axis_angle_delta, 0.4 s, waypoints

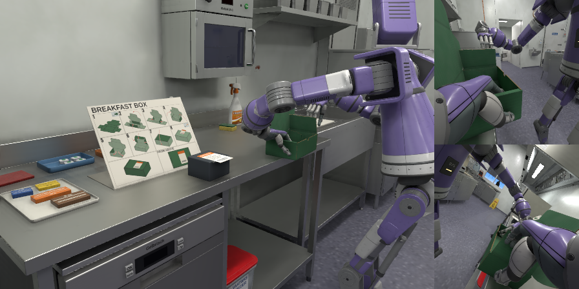R 393 -168 1030, -3 33 -94, -3 94 33, 62, tips 15 8 124, 21 85 125, 4 86 125, -13 86 121. L 381 96 932, -56 -17 -81, 0 98 -20, 4, tips 17 -35 124, 22 -55 125, 4 -53 124, -12 -50 122. Base. Camera -329 1393 1344, 64 -73 -26, -75 -66 1

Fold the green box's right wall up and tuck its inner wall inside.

right position: -0.1 5.7 -3.5; rotation: -0.58 0.80 0.14 14.9; gripper: 5.8; thumb: 0.0 0.3 0.0; index: 0.0 -0.4 0.0; middle: 0.0 -0.3 0.1; ring: 0.0 -0.3 0.0
left position: -0.1 0.2 -0.7; rotation: 0.22 0.98 0.03 1.4; gripper: 0.0; thumb: 0.0 -1.7 -0.6; index: -0.1 1.0 -0.4; middle: 0.0 0.2 -0.1; ring: 0.1 0.2 -0.1
base: 0.0 0.0 0.0
